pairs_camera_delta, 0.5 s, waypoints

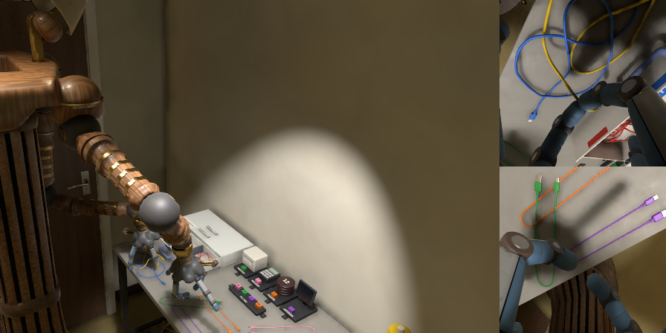R -230 499 1701, 7 85 52, -67 42 -60, 23, tips 0 -21 163, 146 0 158, 0 21 163, -146 0 157. L -455 428 2038, 15 84 52, -47 -41 78, 0, tips 0 7 165, 116 0 177, 0 -8 165, -116 0 177. Base. Camera 1277, 6 -92 -38

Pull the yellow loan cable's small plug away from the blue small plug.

R: position x=+0 y=+0 z=+0 grip=-1 thumb thumb_x=+0 thumb_y=+0 thumb_z=+0 index index_x=+0 index_y=+0 index_z=+0 middle middle_x=+0 middle_y=+0 middle_z=+0 ring ring_x=+0 ring_y=+0 ring_z=+0 | L: position x=+17 y=+11 z=-9 rotation rx=+3.1 ry=+25.5 rz=+17.6 thumb thumb_x=+0 thumb_y=-8 thumb_z=-6 index index_x=+0 index_y=+0 index_z=+0 middle middle_x=+0 middle_y=+11 middle_z=-8 ring ring_x=+0 ring_y=+0 ring_z=+0 | base forward=+0 left=+0 turn_left=+0.0
